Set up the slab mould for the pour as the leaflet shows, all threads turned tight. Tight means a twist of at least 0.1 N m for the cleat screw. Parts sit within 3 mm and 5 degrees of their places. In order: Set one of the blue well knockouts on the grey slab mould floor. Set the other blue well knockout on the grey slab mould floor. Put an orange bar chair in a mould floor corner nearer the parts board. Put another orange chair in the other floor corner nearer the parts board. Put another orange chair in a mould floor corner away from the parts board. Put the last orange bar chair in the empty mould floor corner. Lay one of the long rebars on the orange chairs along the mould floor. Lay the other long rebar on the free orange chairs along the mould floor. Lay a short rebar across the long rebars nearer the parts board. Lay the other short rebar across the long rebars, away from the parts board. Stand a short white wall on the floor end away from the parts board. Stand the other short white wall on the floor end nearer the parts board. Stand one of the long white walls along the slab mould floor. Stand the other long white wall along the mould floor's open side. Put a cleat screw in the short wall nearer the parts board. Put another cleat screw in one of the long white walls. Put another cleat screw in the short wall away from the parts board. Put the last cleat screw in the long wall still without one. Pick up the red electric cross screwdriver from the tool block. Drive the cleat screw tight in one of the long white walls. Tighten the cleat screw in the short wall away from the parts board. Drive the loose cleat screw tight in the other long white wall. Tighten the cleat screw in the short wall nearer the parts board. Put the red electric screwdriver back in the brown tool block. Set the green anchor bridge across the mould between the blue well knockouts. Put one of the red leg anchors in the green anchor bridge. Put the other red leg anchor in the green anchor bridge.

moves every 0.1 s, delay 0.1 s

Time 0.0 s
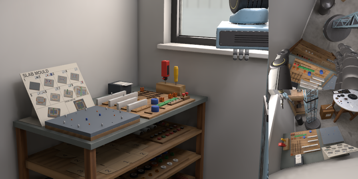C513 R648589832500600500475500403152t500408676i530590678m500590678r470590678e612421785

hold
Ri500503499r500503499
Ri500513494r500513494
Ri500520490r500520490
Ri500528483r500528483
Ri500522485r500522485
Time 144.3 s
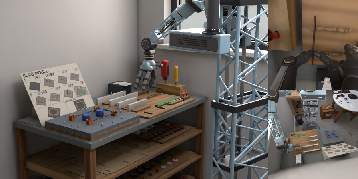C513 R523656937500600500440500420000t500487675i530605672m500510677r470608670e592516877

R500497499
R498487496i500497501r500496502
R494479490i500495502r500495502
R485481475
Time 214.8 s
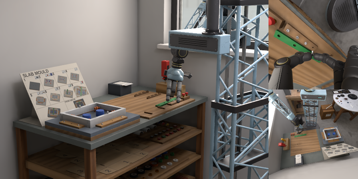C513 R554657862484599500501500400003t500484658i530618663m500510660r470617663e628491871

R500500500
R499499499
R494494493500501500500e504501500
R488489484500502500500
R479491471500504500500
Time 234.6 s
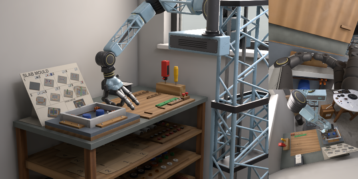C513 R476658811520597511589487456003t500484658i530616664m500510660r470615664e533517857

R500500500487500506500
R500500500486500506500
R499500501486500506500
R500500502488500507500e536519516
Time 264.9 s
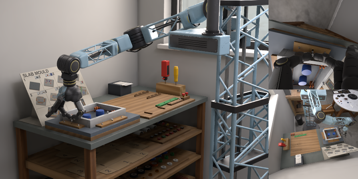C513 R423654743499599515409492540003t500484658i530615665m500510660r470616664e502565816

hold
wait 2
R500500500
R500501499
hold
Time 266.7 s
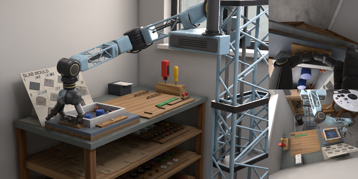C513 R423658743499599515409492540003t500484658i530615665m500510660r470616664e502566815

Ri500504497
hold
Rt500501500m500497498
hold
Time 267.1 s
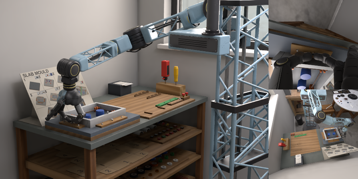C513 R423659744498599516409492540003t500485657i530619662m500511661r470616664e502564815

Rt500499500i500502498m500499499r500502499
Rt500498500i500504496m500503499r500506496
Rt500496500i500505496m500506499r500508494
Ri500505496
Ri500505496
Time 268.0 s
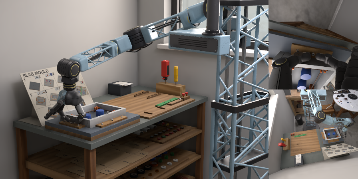C513 R423659743499599515409492540013t500481657i530624657m500517660r470624657e502564815

R503473503500501500500t500498500m500502500
R511467512e507487519
R522473522m500501500e516491529
R531484531500501499500e525495537
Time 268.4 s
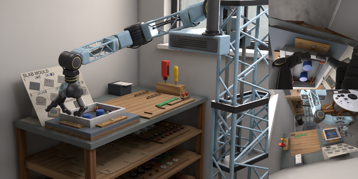C513 R426649746498599516409492541015t500480657i530625657m500519660r470625657e503560819

R537493537500502499500e531497540
R540500539500502498500t500500501e535499540
R541501540500502498500e537500538
R540500540500502498500e539500537
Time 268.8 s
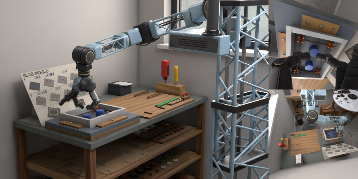C513 R441646761499599515410493543016t500479658i530625657m500519660r470625657e515559835

R541500539500502499500e541498536
R540500539500502499500e542497534
R541501539500502498500e543497531
R540501539500502498500e544497529
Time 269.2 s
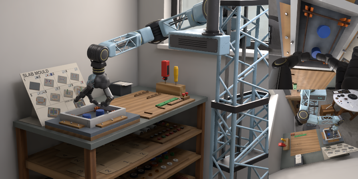C513 R457646777500599515411493545016t500479658i530625657m500519660r470625657e532558850

R540500540500502498500e546495528
R540500539500502498500e547495526
R540500539500502498500e547492524
R540500539500502499500e549491522
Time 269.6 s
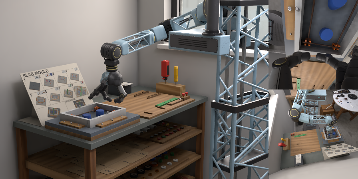C513 R474646793502599514412495548016t500479658i530625657m500519660r470625657e552557862

R540500540500502499500e551490520
R541500539500502499500e553490518
R540500539500502498500e552487516
R540500539500502498500e552487513
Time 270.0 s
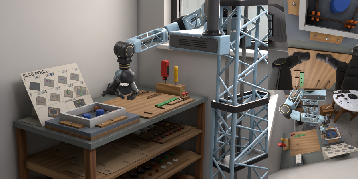C513 R491646809503599514414495550016t500479658i530625657m500519660r470625657e573553870

R540500539500502499500e553487510
R541500539500502499500e555487508
R541499539500502499500e553485505
R540500539500502499500e553483503
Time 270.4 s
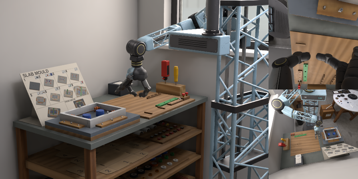C513 R507646825505599514415497552016t500479658i530625657m500519660r470625657e596547875

R540500539500502499500e551484500
R540500539500502499500e552484498
R541500539500502499500e548484495
R540499539500502499500e549482494
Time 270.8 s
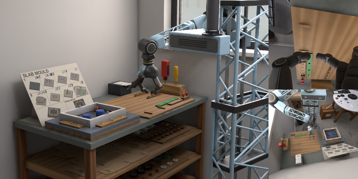C513 R524646840506599513416498555016t500479658i530625657m500519660r470625657e618541875

R540499539500502499500e547482492
R541500539500502499500e544483490
R541500539500502498500e541485489
R541500539500502499500e539486487
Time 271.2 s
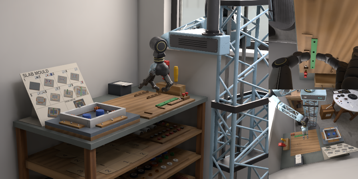C513 R540646856507599513418499557016t500479658i530625657m500519660r470625657e638534871

R540500539501502499500e536486487
R540501539501502499500e534485487
R539504537500502499500e531488487
R534510533e526496488
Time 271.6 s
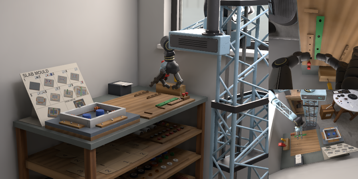C513 R557647872509599513419500559016t500479658i530625657m500519660r470625657e653528866

R528516527e517503491
R521520520e510508494
R515520514501501500500e506509496
R508514507e503507498
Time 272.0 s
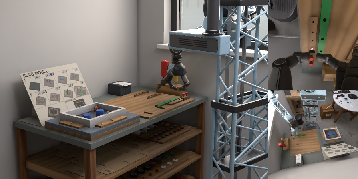C513 R567654882509599512420500560016t500479658i530625657m500519660r470625657e661528862

Re501504499
hold
hold
R502510500
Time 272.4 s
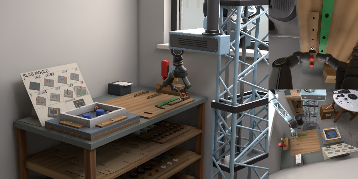C513 R568656884509599513420500560016t500479658i530625657m500519660r470625657e662530861

R503521500
R502525500e497517500
R501521500e497515500
R500513499e497511500
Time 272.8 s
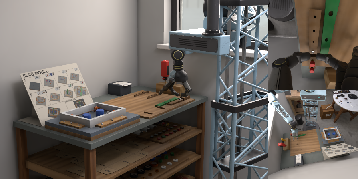C513 R569663884509599512420500560016t500479658i530625657m500519660r470625657e661534861

Re499503500
hold
Rt500502500m500499500
Rt500505500m500495500
hold
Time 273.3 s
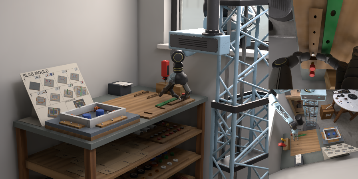C513 R569666884509599513420500560015t500480658i530625657m500518660r470625657e661536861

Rt500504500m500495500
Rt500504500m500495500
Rt500504500m500495500
Rt500504500m500495500
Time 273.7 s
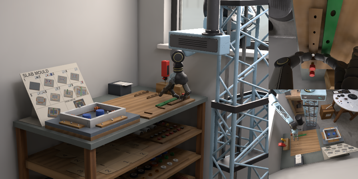C513 R569666884509599513420500560005t500485658i530625657m500513660r470625657e661536861

Rt500500499i500499501m500498499r500499501
R500499500i500496503r500496504
R500492500i500495504m500498498r500494505
R500482500t500502499i500495504m500498499e504490499
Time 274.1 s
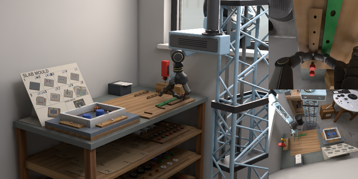C513 R569665884509599513420500560003t500485659i530624658m500511660r470624658e661536861

R500478500t500502499i500495504r500498502e504487499
R501481500r500497502e503489499
R500488500
Rr500498501
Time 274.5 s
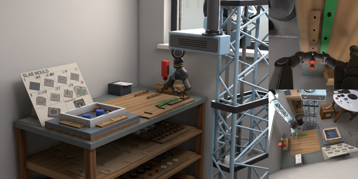C513 R569658884509599513420500560003t500485658i530617663m500511660r470619662e662531861

Ri500499501r500499501
hold
R499498500
R494488497
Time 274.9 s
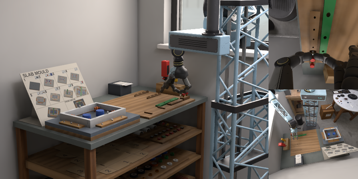C513 R569657884509599513420500560003t500485658i530616664m500511660r470616664e663530861

R487478492500501500500
R474475484500505499500e484494509
R464479478500508499500e474502513
R456488474499511499500e465510516
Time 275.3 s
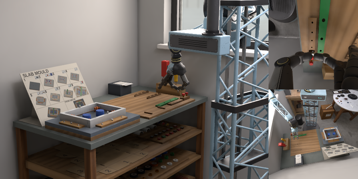C513 R564650880510599513422500563003t500485658i530616664m500511660r470616664e660527863

R452494472499512499500e459515517
R451499471500513500500e454520516
R451500471500513500500e451518515
R451499471500513499500e451518513
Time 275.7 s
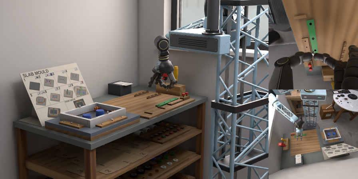C513 R546646870513599511433501575003t500485658i530616664m500511660r470616664e644533869

R452498471500513499500e450520510
R452499471500513500500e450520507
R452500471500513500500e450517506
R452499471500513500500e448518503
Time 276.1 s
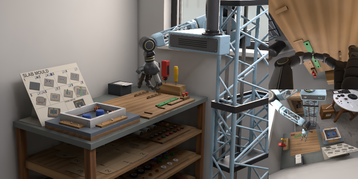C513 R526646858516598508449501586003t500485658i530616664m500511660r470616665e623540874

R452499472500513500500e449516501
R452499471500513500500e448516498
R453499471500513499500e447515496
R452499471500513500500e449514494
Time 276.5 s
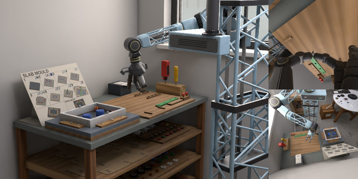C513 R507645846518598505466501594003t500485658i530616664m500511660r470616665e602547875

R452499471500513500500e449513492
R452499471500513500500e449513489
R453500471500513500500e450512487
R453499472500513500500e450510485
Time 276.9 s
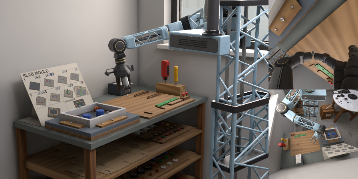C513 R487645834520598502484501599003t500485658i530616664m500511660r470616665e580553872

R453499471500513500500e451510483
R453498471500513500500e453508482
R453499472500513500500e453507480
R453500472500513500500e454507478
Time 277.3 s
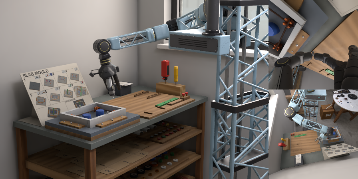C513 R467645822521598498503501600003t500485658i530616664m500511660r470616665e559556865

R453499472500513500500e455506476
R453499471500513500500e456504474
R453499471501513500500e457503472
R453500472501513501500e458502471
